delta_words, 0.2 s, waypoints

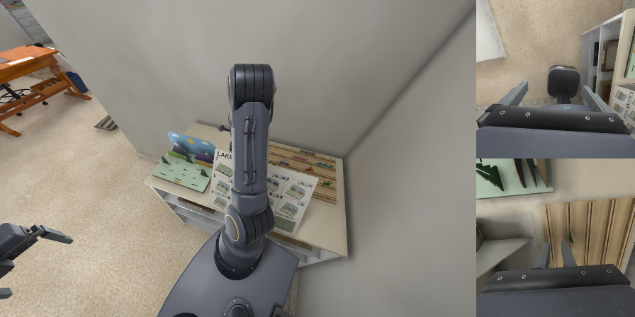R 0 637 533, 0 100 0, 34 0 94, 22. L -460 435 35, 0 100 0, 53 0 85, 110. Base. Head -58 52. Camera 1588, 0 79 62, 100 0 0

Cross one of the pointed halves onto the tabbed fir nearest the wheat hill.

R right 11 down 7 tipaway 0 L right 0 tipaway 0
